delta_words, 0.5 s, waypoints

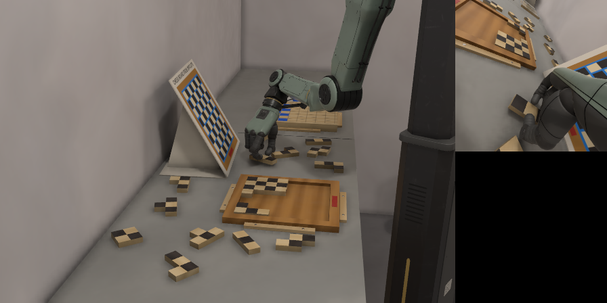R 114 644 1711, -2 100 -3, -62 -4 -79, 12, tips 23 34 129, 23 77 130, 8 52 83, -13 49 74. Base. Camera 660, 0 34 94, 100 0 0

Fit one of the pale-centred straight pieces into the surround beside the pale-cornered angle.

R right 1 up 17 tipaway 0 close 12t500511496i501490496m500501497r500501497 B501500500
